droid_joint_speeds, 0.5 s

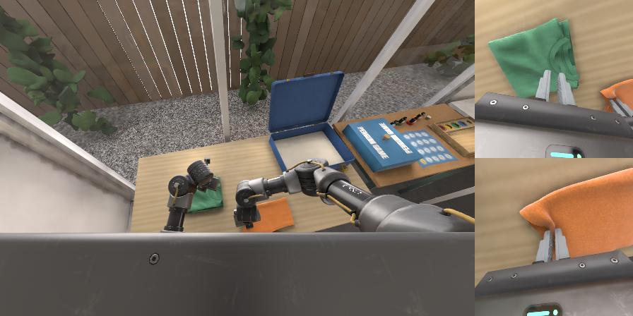R joints 47 2 -111 88 -71 -44 165, 264 -49 19, 1 -7 -100, 24 -97 7, 7. L joints 0 -6 -6 105 -46 -102 33, 406 139 118, 14 3 -99, -31 -95 -7, 14. Torso joints 938. Base. Head 0 58. Camera 118 1 839, 53 0 -85, 0 -100 0

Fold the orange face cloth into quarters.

[0.06, 0.16, 0.07, 0.29, 0.01, -0.01, 0.02, 0.95, 0.00, 0.00, 0.00, 0.01, 0.00, 0.00, 0.00, 0.87, 0.000, 0.000, 0.000, 0.000, 0.00, 0.00]
